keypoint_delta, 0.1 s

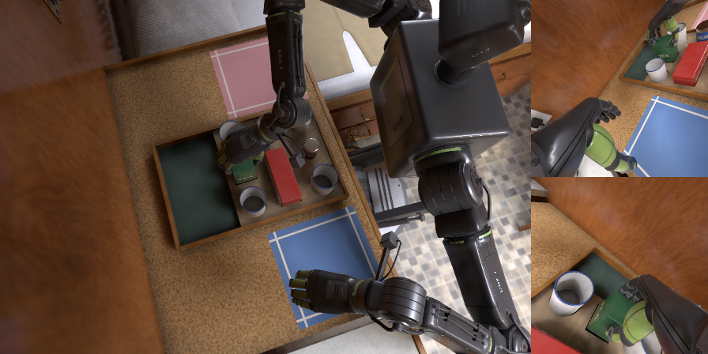R -58 870 321, -11 99 -3, -94 -11 -32, 53, tips 15 13 124, 21 81 125, 4 81 125, -12 81 122, -28 77 109. L 119 809 28, -1 100 0, 98 1 -19, 79, tips 15 0 124, 21 -93 126, 4 -94 126, -12 -94 122, -28 -95 107. Base. Camera 969, 0 95 32, 100 0 0

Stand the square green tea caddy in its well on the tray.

R500505500487498495514502505t500519497i500489499m500494499r500497500l500500500 L500500500505500499496500501t500500500i501500500m500500500r500500500l500500500 B500500500
